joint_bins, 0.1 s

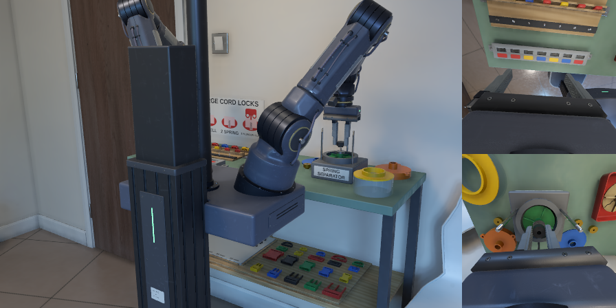R joints 17 30 31 102 -39 62 -152, 456 -195 119, 0 0 -100, -10 100 0, 26. L joints 11 0 -16 105 -19 66 -20, 332 415 197, 0 0 -100, 0 -100 0, 110. Torso joints 478. Base. Camera -914 -741 442, 78 57 -24, 58 -81 -2

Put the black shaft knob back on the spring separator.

128 129 128 129 127 127 128 37 128 128 128 128 128 128 128 255 128 128 128 128
